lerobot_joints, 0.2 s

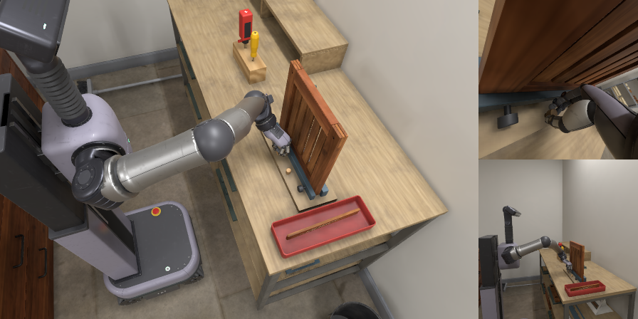R joints 115 11 47 84 87 76 -58, 574 -70 42, 1 -1 -100, 59 -81 1, 9, tips 13 28 105, 20 48 106, 5 49 106, -8 34 52. Torso joints 700. Base. Camera 259 -578 877, 18 52 -84, 95 -32 1
{"j1.pos": 115.3, "j2.pos": 10.9, "j3.pos": 46.8, "j4.pos": 83.5, "j5.pos": 87.0, "j6.pos": 75.6, "j7.pos": -57.9, "grip.pos": 11, "thumb_x.pos": 12.6, "thumb_y.pos": 27.6, "thumb_z.pos": 104.7, "index_x.pos": 20.0, "index_y.pos": 48.4, "index_z.pos": 105.9, "middle_x.pos": 5.1, "middle_y.pos": 49.1, "middle_z.pos": 105.7, "ring_x.pos": -8.1, "ring_y.pos": 34.1, "ring_z.pos": 52.3, "t1.pos": 699.5, "forward.pos": 0.0, "left.pos": 0.0, "turn_left.pos": 0.0}

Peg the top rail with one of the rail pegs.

{"j1.pos": 117.9, "j2.pos": 11.7, "j3.pos": 47.9, "j4.pos": 84.2, "j5.pos": 88.5, "j6.pos": 77.3, "j7.pos": -59.7, "grip.pos": 0, "thumb_x.pos": 13.6, "thumb_y.pos": 35.7, "thumb_z.pos": 102.7, "index_x.pos": 18.5, "index_y.pos": 42.7, "index_z.pos": 104.2, "middle_x.pos": 4.7, "middle_y.pos": 43.7, "middle_z.pos": 103.2, "ring_x.pos": -8.1, "ring_y.pos": 34.1, "ring_z.pos": 50.6, "t1.pos": 699.6, "forward.pos": 0.0, "left.pos": 0.1, "turn_left.pos": 0.0}
